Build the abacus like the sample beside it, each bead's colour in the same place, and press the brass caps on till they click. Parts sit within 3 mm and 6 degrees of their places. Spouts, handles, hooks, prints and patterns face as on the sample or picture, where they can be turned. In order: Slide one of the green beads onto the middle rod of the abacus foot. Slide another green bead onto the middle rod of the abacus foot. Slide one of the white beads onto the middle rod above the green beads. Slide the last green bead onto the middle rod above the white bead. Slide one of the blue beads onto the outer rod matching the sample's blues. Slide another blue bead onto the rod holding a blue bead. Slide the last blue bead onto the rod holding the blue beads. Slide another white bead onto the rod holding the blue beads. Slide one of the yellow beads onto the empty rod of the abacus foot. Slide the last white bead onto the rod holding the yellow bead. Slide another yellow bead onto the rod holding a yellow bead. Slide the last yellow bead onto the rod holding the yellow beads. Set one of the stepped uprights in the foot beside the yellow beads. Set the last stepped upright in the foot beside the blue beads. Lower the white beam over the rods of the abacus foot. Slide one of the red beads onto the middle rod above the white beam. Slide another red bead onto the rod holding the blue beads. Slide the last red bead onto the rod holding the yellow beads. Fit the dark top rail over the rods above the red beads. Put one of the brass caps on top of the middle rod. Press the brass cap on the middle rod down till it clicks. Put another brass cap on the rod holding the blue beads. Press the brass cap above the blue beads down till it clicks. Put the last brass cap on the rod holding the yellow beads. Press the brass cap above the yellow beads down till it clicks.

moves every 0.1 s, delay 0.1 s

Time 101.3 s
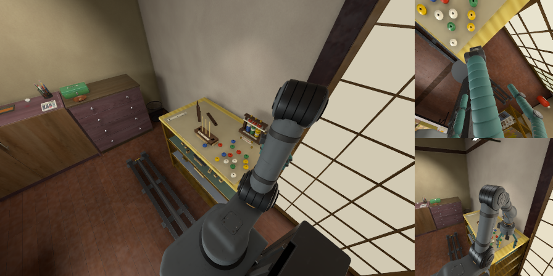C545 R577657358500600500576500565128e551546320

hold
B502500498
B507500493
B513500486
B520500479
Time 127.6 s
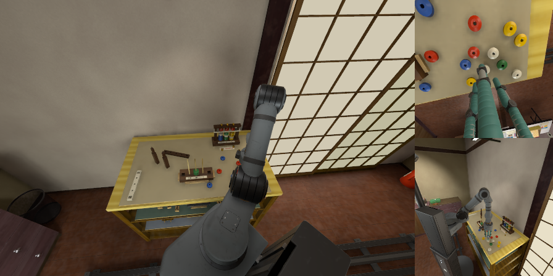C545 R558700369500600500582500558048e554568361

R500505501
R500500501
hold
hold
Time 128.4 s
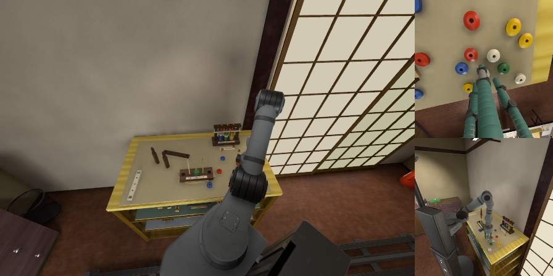C545 R559707370500600501582500558048e557575366

R500510501500500500460
R500504500500500500460
R500501499500500500460
hold
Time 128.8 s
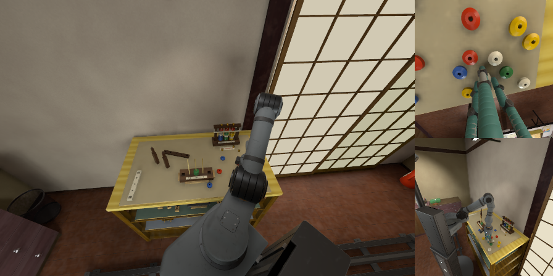C545 R559712370500600500582500558037e557579368

R500500500
hold
R500498500
R499489500
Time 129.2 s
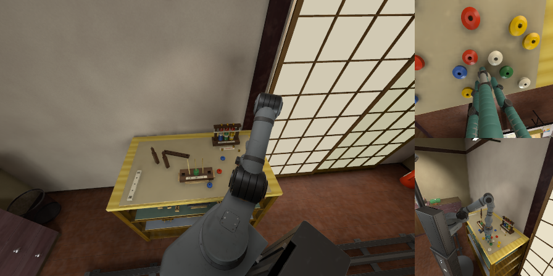C545 R559712370500600500582500558032e557579368

R497479500
R491466501
R483458502e478463471
R474457503e471464469
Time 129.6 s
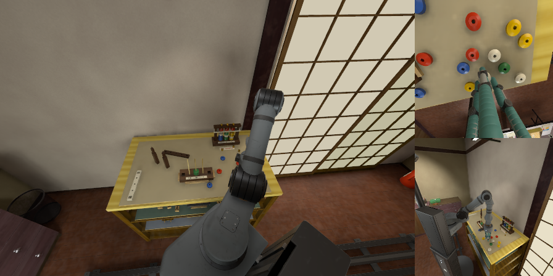C545 R557703370500600501582499558032e554570363

R466460503e467469472
R459465505e464475477
R453471506e463481481
R452475507e464485483
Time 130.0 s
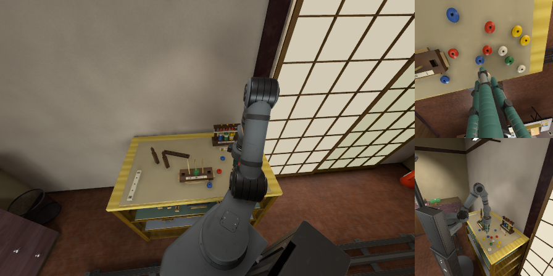C545 R543685372500600501582499558032e539556351

R451476506e466488484
R451476506e469490484
R451476507e471491485
R451476506e474493486
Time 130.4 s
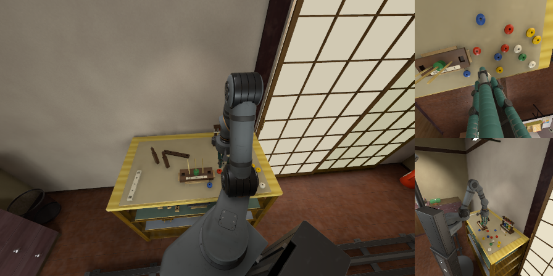C545 R523674374500600501582499558032e525550343

R451476506e476495488
R451476506
R452478507
R457485506
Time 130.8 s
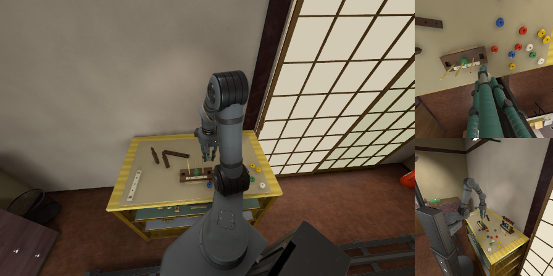C545 R502664377500600501582500558032e514548337

R464495505
R476508503
R488516502
R496513501
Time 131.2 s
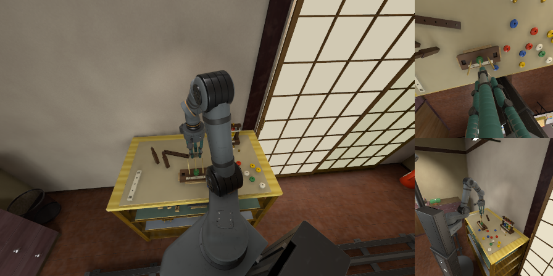C545 R486661379500600500582500558032e505549339

hold
hold
R500500500
R500501500
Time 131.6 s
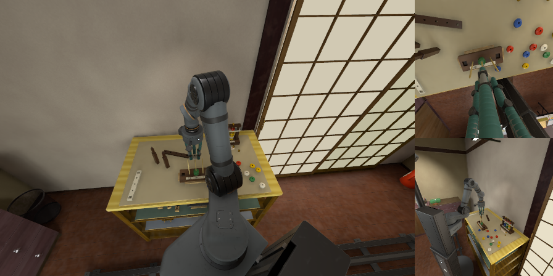C545 R485665379499600501582500558032e503549341

hold
R500501500
R500505500
R500511500
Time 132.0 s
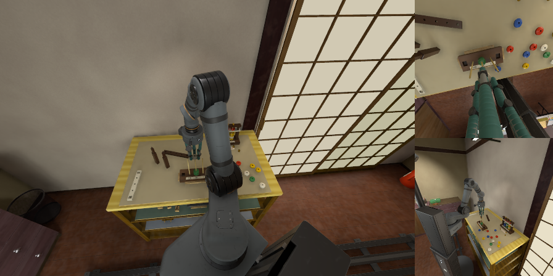C545 R485665379499600500582500558032e503550341

R500516500
R500520500
R500528500
R500536500
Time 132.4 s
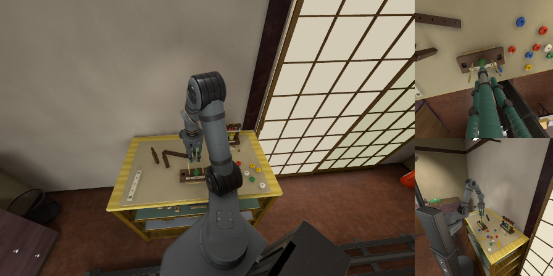C545 R485672379500600500582500558032e501552346

R500541501
R500541500
R500534500
R500524500501500500510
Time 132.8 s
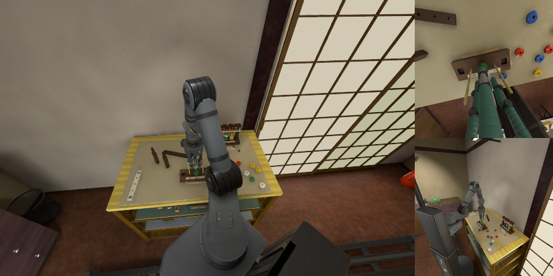C545 R485689379500600500582500557032e495561358

R500513500500500500508
R500506500500500500500
hold
hold
